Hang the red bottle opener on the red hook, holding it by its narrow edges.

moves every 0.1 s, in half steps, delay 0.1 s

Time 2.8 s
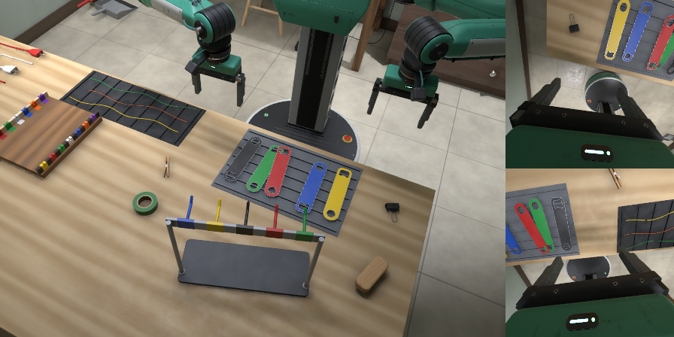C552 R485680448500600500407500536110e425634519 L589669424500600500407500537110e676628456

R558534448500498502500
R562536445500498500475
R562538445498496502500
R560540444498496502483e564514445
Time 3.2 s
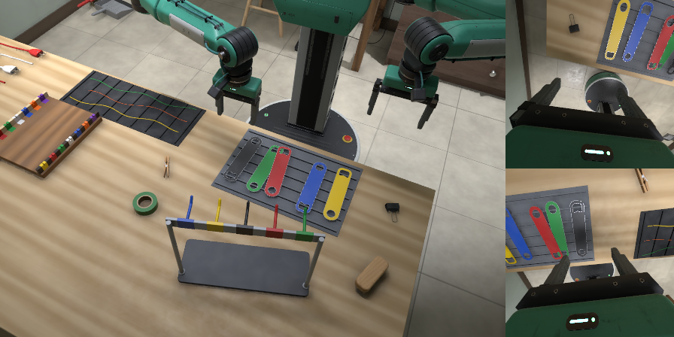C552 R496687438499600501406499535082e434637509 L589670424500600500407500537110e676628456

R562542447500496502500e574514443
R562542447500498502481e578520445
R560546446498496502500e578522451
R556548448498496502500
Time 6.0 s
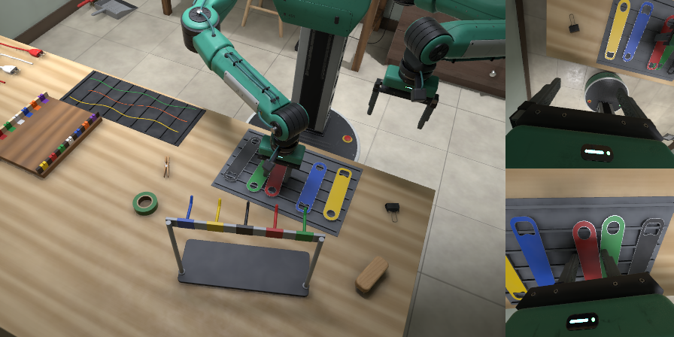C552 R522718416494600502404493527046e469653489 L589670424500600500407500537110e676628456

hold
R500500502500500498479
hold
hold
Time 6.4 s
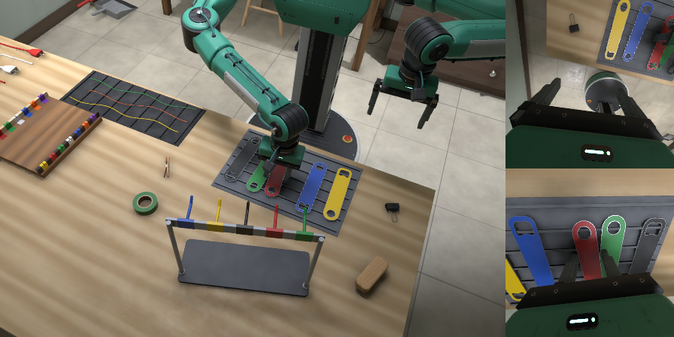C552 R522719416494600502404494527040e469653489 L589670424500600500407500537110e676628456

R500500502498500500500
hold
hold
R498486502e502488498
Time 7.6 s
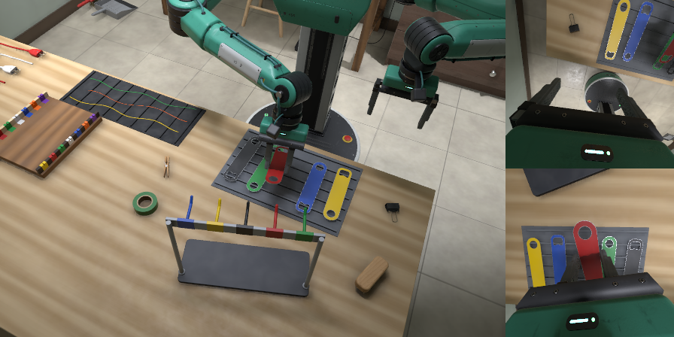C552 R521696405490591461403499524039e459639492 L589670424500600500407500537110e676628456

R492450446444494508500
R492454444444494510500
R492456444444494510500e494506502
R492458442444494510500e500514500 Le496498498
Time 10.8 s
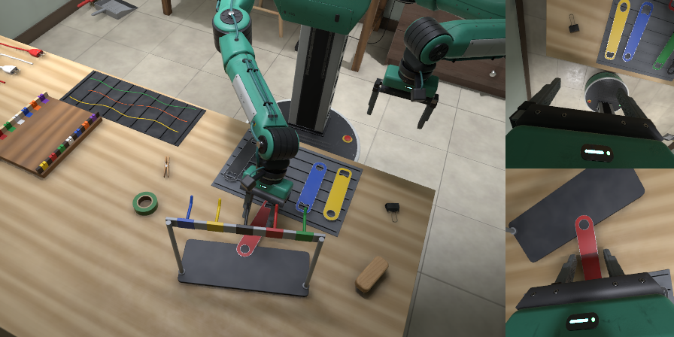C552 R509712376483592465411500546053e490651484 L589670424500600500407500537110e676627456

hold
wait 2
R498496506
hold
hold
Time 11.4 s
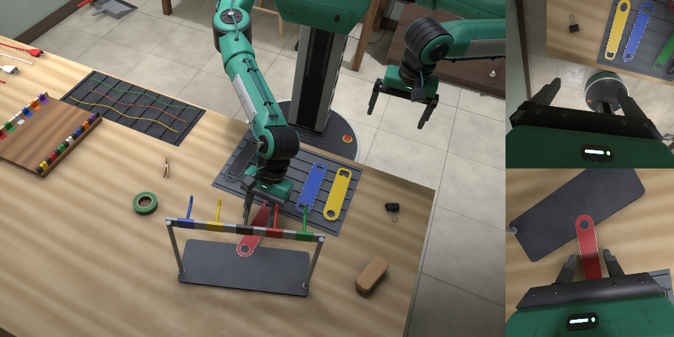C552 R509711376482592465411500546053e489650484 L589670424500600500407500537110e676627456

hold
R502506504
R502516502
R502524502
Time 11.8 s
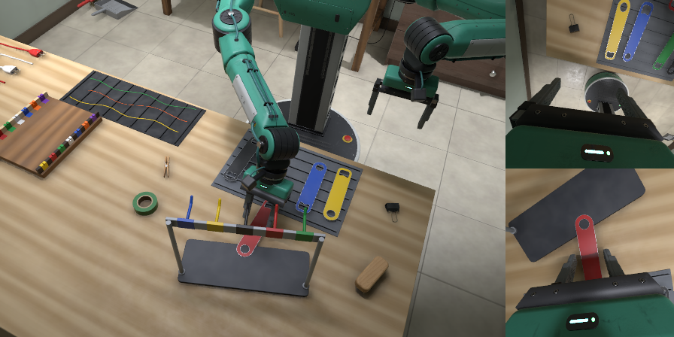C552 R509713376482592465411500546053e491651484 L589670424500600500407500537110e676627456

R502524504500498500500
R500522506
R498516506
R498512504
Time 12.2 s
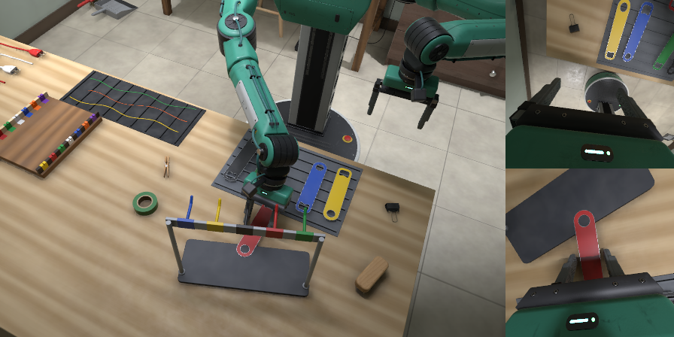C552 R509718376483592465411500545053e493654485 L589670424500600500407500537110e676627456

R500508504
hold
hold
R498498506500500500472
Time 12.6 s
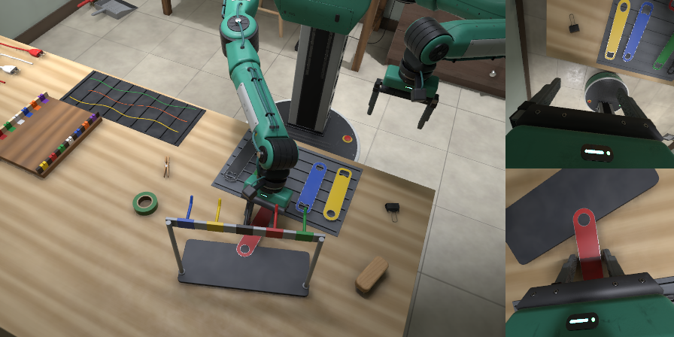C552 R510720376483592465411500545053e495655485 L589670424500600500407500537110e676627456

hold
hold
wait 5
R500498508
hold
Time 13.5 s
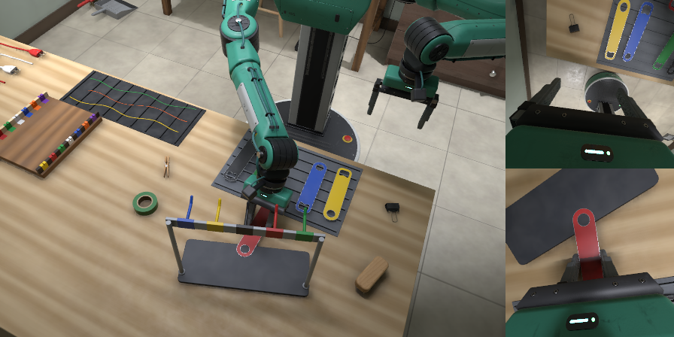C552 R509720376483592465411500545039e494655485 L589670424500600500407500537110e676627456

hold
hold
R500484508
R500470508
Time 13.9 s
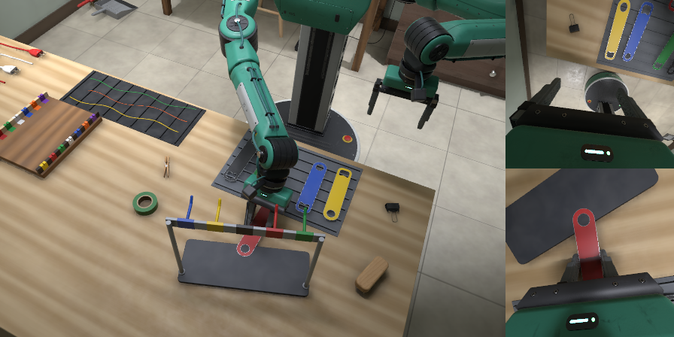C552 R509720376483592465411500545039e494655485 L589670424500600500407500537110e676627456

R500452508492498504500e462474498
R502440508482496505500
R504438508474494507500
R506442506468494509500
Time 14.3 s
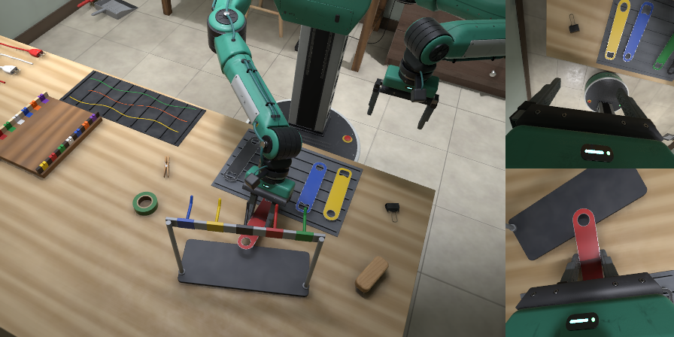C552 R510710377481588457410501543039e480649486 L589670424500600500407500537110e676627456

R508450504466492511500
R508454504466492511500
R508458502464492511500
R508462500464492511500e474488509
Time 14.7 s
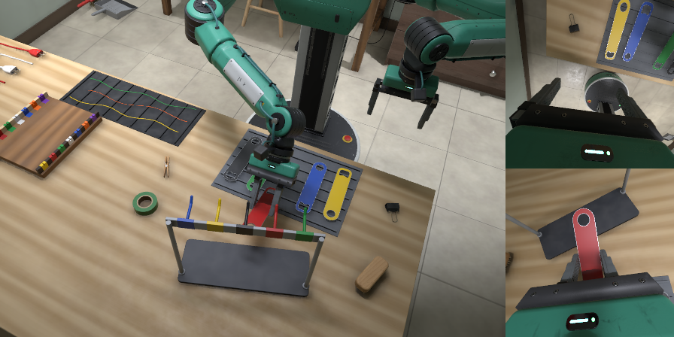C552 R511701378478575438408504538039e471645488 L589670424500600500407500537110e676627456

R508466500466490511500e480490507
R506466500466492511500
R506468498464492511500
R506470498463492513500
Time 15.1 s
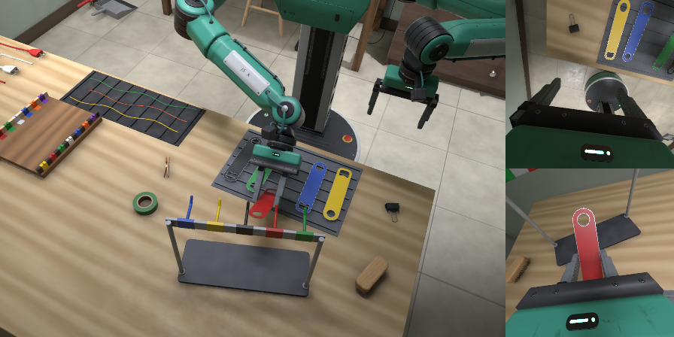C552 R513693377477552418405506530039e464643490 L589670424500600500407500537110e676626456

R506472496463492513500
R506472496464492511500e498516502
R506474496464492511500e502514500
R506472494466492511500e504520500
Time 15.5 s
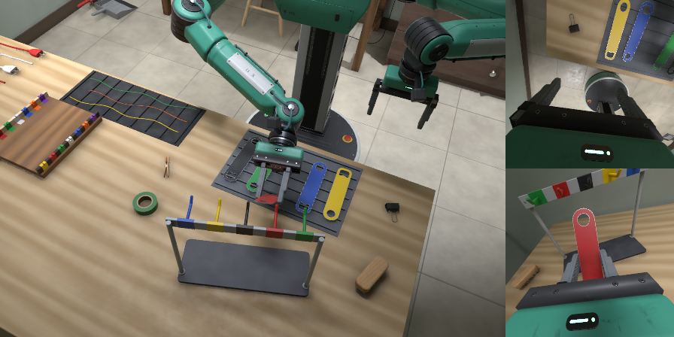C552 R515688376479526406403506523039e463646491 L589670424500600500407500537110e676627456

R506474492465492513500e508530500
R504476488463492513500e512528498
R507478486464492511500e520528495
R507476482466492511500e526528493
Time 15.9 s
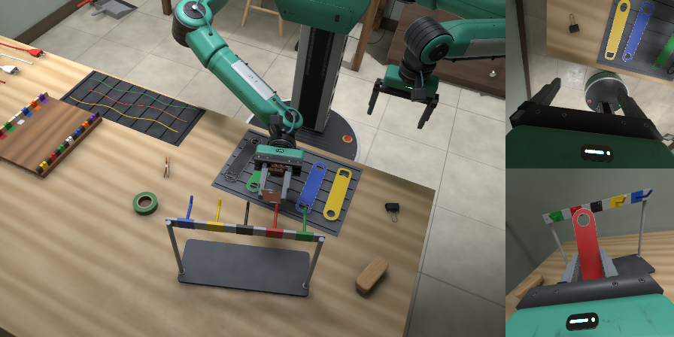C552 R516683374483503402402503517039e464650491 L589670424500600500407500537110e676627456

R503476476472492509500e530524491
R501484472478494507500e536520489
R499488470
R497492472496500502500
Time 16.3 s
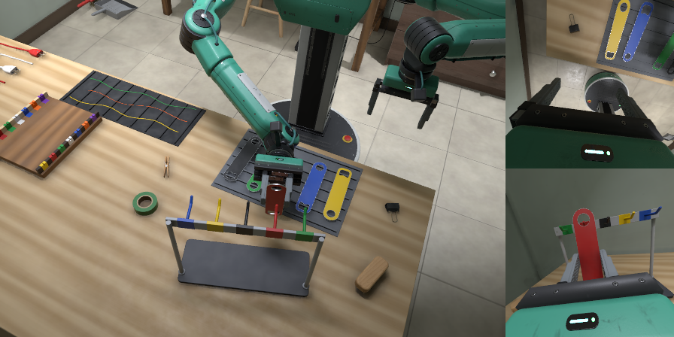C552 R517679367489480403401499511039e471655489 L589670424500600500407500537110e676627456

R497494484
hold
hold
hold
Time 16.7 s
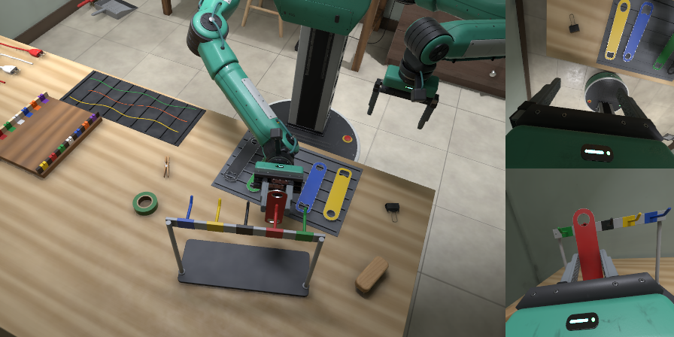C552 R517679364489479403401499512039e473656489 L589670424500600500407500537110e676627456

hold
hold
R498496502
R498496500
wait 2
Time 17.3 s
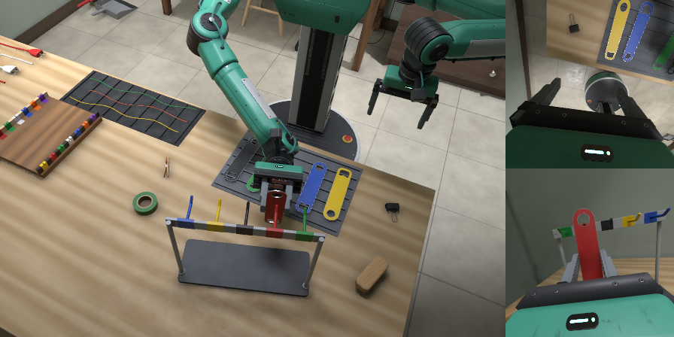C552 R517679363489480403401499512039e473655489 L589670424500600500407500537110e676627456

hold
R500502494498498498500
R501506486
R501506482
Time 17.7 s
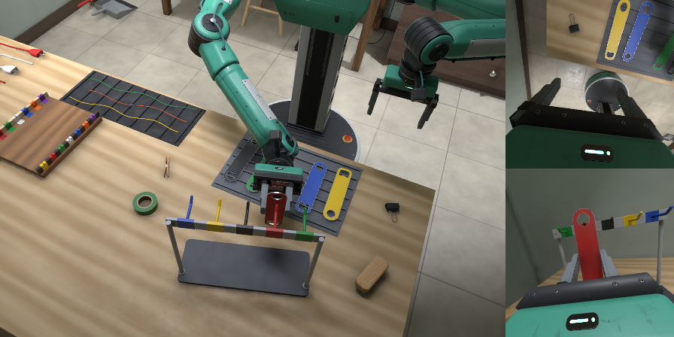C552 R517679362489479403401500511039e474656488 L589670424500600500407500537110e676627456

R499500482
R497500482
R497504482498500500500
R497508482
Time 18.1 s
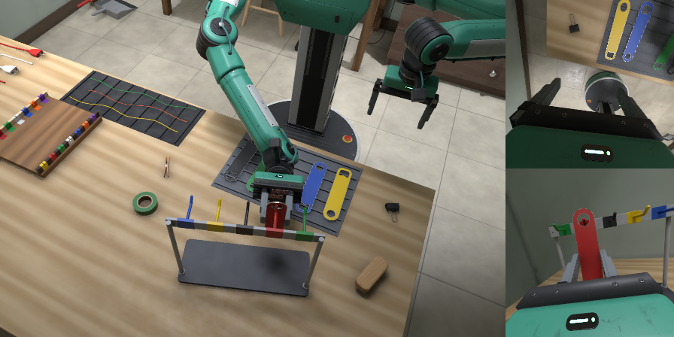C552 R517680357489479403401500511039e479658487 L589670424500600500407500537110e676627456

R497508482
R497506480
R497506480
R495506486498500500500
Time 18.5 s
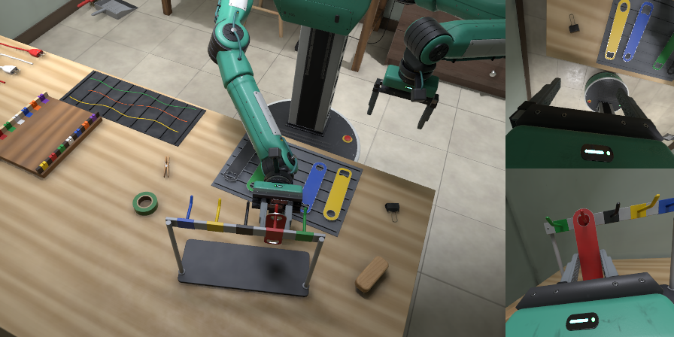C552 R516683351490478403401500511039e490662487 L589670424500600500407500537110e676627456

R496504492
R498502498
hold
hold
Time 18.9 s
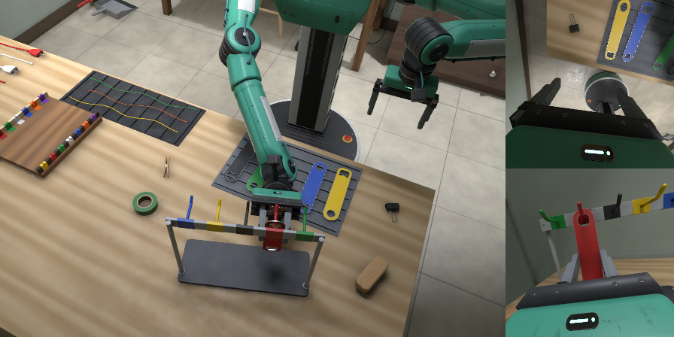C552 R516684349489477403401500511039e495664487 L589670424500600500407500537110e676627456

hold
hold
R500496508
hold
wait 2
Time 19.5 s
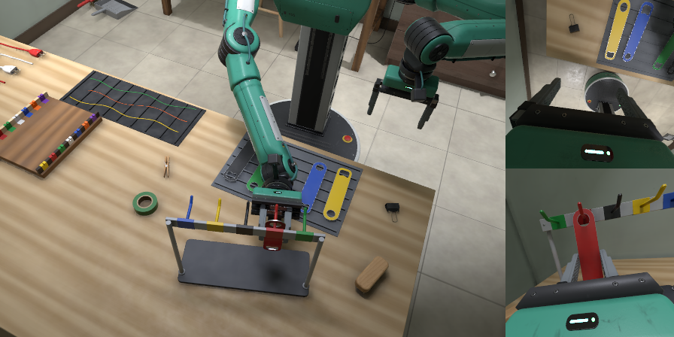C552 R516684350489477403401501511039e494664487 L589670424500600500407500537110e676627456

R498496506500500500511
hold
R498496506
hold
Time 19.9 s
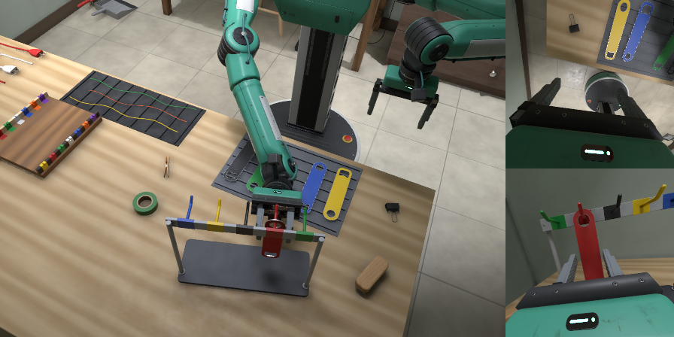C552 R516684350490477403401500511050e494664487 L589670424500600500407500537110e676627456

R500496510502500500506
R501494518504500500500
R501492534506500498508e448476502
R504488550512500498500
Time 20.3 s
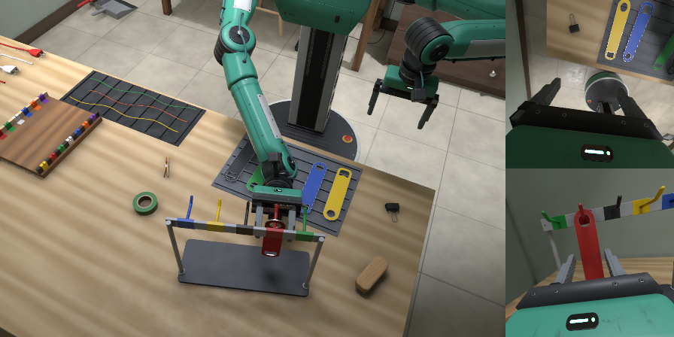C552 R516684352489479403401500511064e486661487 L589670424500600500407500537110e676627456

R505482564516500499506
R507478574520500497500
R509478574518500497500e427460519
R507478566516500499500e447462514
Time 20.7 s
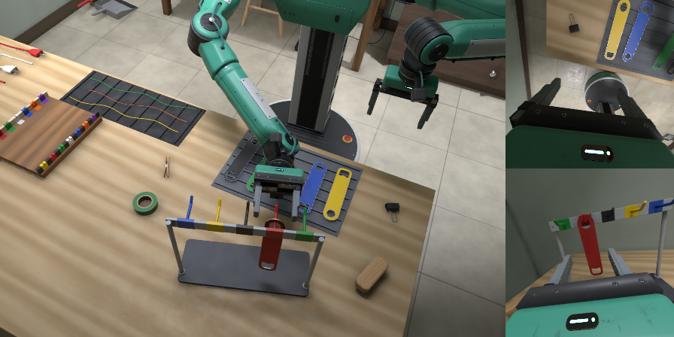C552 R518681366489492401401501511070e467652490 L589670424500600500407500537110e676627456

R506484552512500500500e464472511
R504490538508500500500e478484507
R503492522e488492506
R500494510e500498500
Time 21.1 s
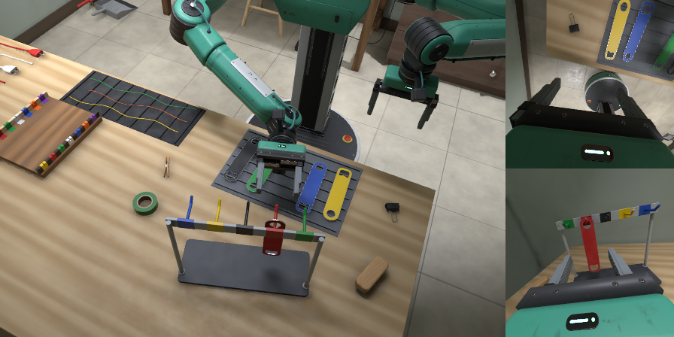C552 R519679375489500401401499511070e461648492 L589670424500600500407500537110e676627456

hold
hold
hold
hold
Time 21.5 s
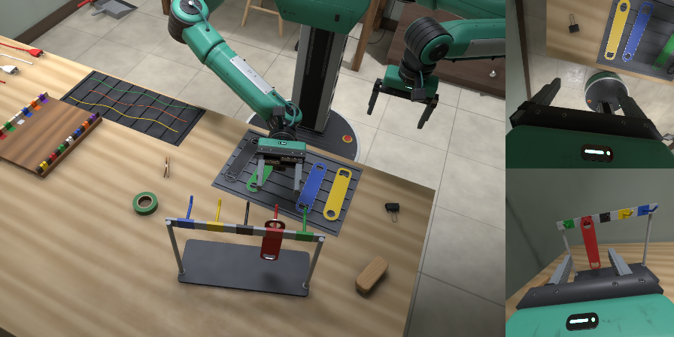C552 R519678376489500401401499511070e461647492 L589670424500600500407500537110e676627456

hold
R500498502
R500498500
hold
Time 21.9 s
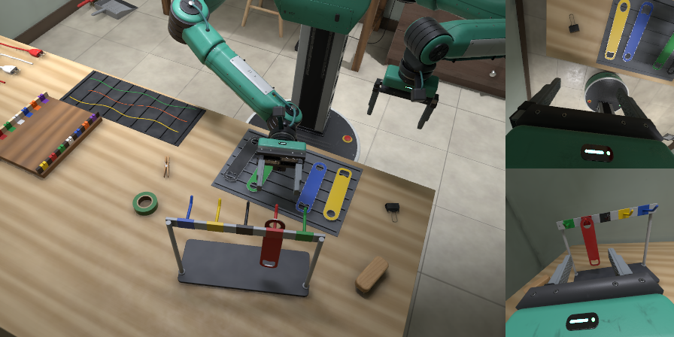C552 R519678376489500401401499511070e461648492 L589670424500600500407500537110e676627456

hold
hold
hold
hold
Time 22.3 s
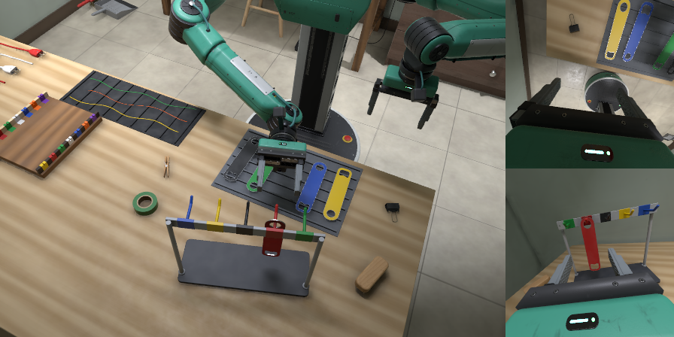C552 R519678376489500401401500511070e461648492 L589670424500600500407500537110e676627456

hold
hold
hold
hold
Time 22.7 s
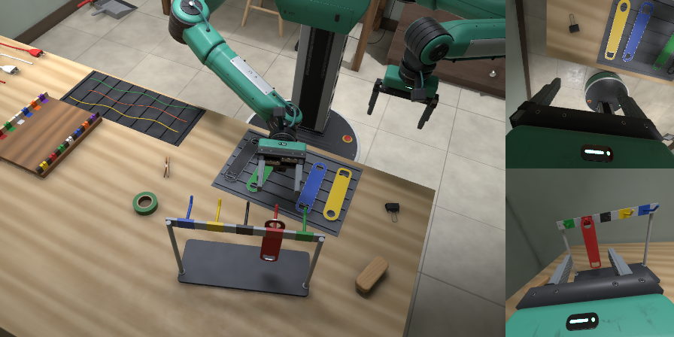C552 R519678376489500401401500511070e461648492 L589670424500600500407500537110e676627456

hold
hold
hold
hold
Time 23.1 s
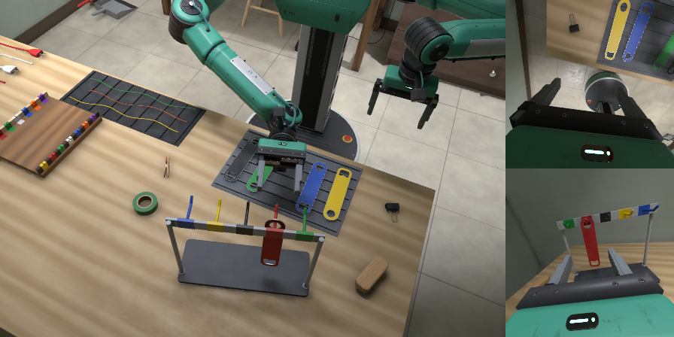C552 R519678376489500401401500511070e461648492 L589670424500600500407500537110e676627456

hold
hold
hold
hold
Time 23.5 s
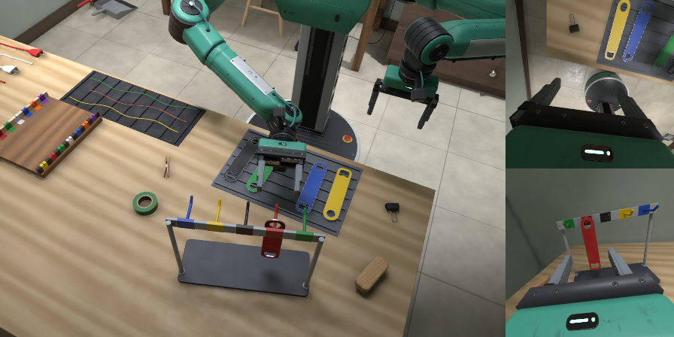C552 R519678376489500401401500511070e461648492 L589670424500600500407500537110e676627456

hold
hold
hold
hold
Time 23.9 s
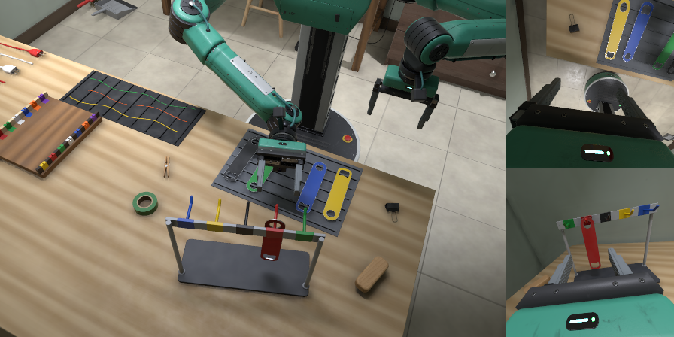C552 R519678376489500401401500511070e461648492 L589670424500600500407500537110e676627456

hold
hold
hold
hold
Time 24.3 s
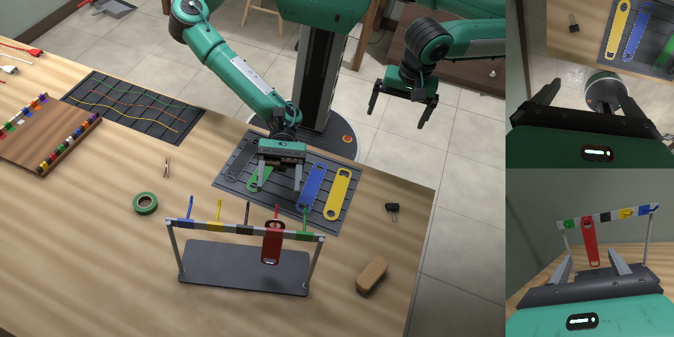C552 R519678376489500401401500511070e461648492 L589670424500600500407500537110e676627456

hold
hold
hold
hold
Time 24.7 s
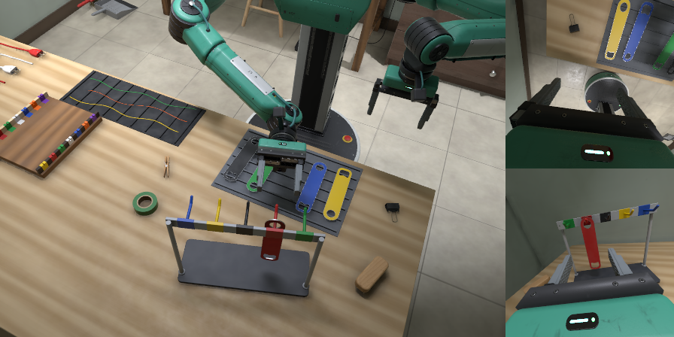C552 R519678376489500401401500511070e461648492 L589670424500600500407500537110e676627456

hold
hold
hold
hold
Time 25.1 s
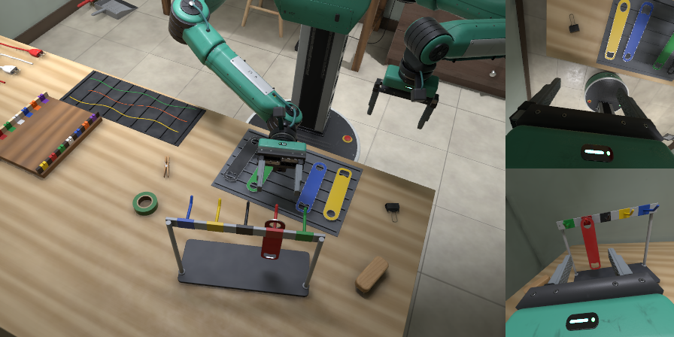C552 R519678376489500401401500511070e461648492 L589670424500600500407500537110e676627456

hold
hold
hold
hold
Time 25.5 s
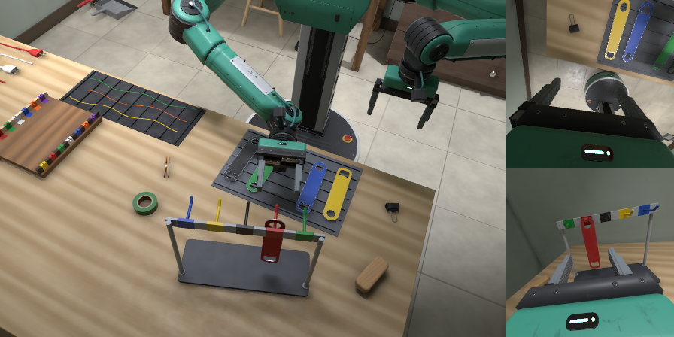C552 R519678376489500401401500511070e461648492 L589670424500600500407500537110e676627456

hold
hold
hold
hold
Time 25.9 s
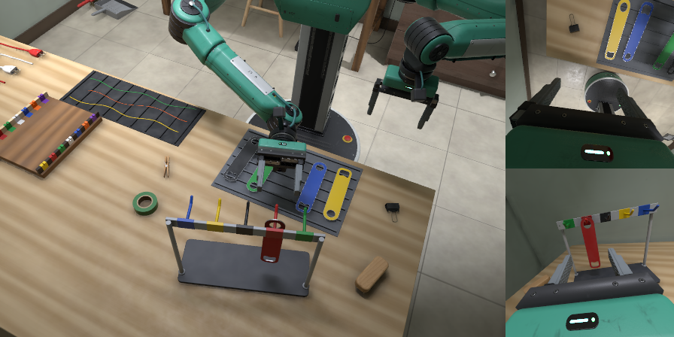C552 R519678376489500401401500511070e461648492 L589670424500600500407500537110e676627456

hold
hold
hold
hold
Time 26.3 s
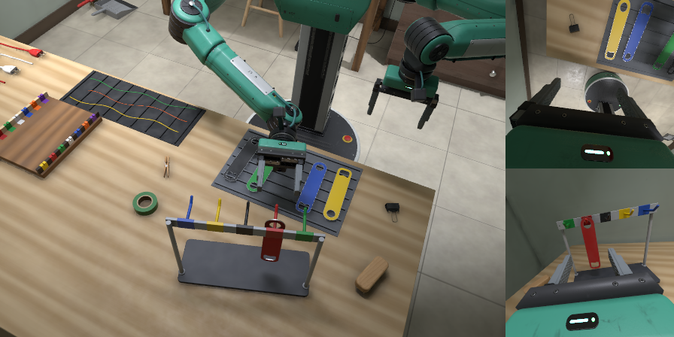C552 R519678376489500401401500511070e461648492 L589670424500600500407500537110e676627456

hold
hold
hold
hold
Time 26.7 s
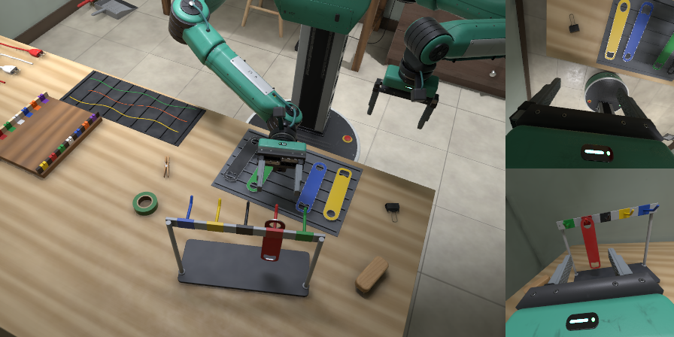C552 R519678376489500401401500511070e461648492 L589670424500600500407500537110e676627456

hold
hold
hold
hold
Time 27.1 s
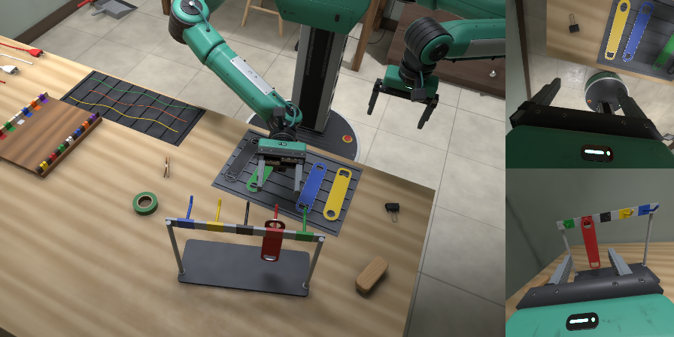C552 R519678376489500401401500511070e461648492 L589670424500600500407500537110e676627456

done
